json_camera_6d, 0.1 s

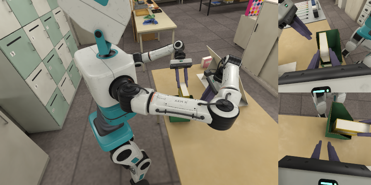R 352 59 810, -21 73 65, 2 -66 75, 26. L 269 -41 906, 5 99 -12, -99 6 9, 35. Base. Camera 776, -11 -75 -65
{"right": {"position": [0.352, 0.059, 0.810], "rotation": [-0.978, -0.169, -0.120, 0.023, -0.663, 0.748], "gripper": 0.026}, "left": {"position": [0.269, -0.041, 0.906], "rotation": [-0.098, -0.119, -0.988, -0.994, 0.061, 0.091], "gripper": 0.035}, "base": [0.000, 0.000, 0.000]}

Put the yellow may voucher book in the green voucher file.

{"right": {"position": [0.351, 0.058, 0.810], "rotation": [-0.978, -0.169, -0.120, 0.023, -0.663, 0.748], "gripper": 0.026}, "left": {"position": [0.274, -0.007, 0.929], "rotation": [-0.098, -0.126, -0.987, -0.994, 0.061, 0.091], "gripper": 0.000}, "base": [0.000, 0.000, 0.000]}
